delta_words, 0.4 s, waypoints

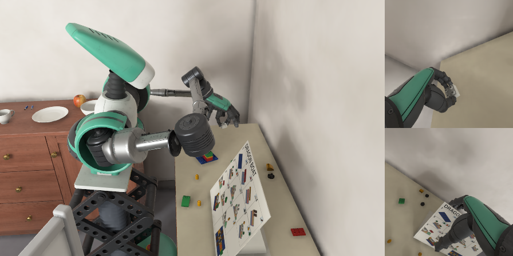R 96 627 1123, 0 100 0, 100 0 3, 96, tips 15 -12 123, 21 106 124, 4 106 125, -13 107 122, -28 104 102. L 149 887 1573, 1 100 1, -88 1 -47, 25, tips 16 -28 124, 23 -69 125, 6 -68 125, -10 -41 60, -21 -40 54. Base. Camera 1700, -1 50 87, 100 2 0

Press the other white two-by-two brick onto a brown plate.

R right 0 tipaway 0 L left 77 up 2 near 57 tipnear 1 cw 1 close 15t503462483i498520493m499520491r500499497l500499497 B500500500
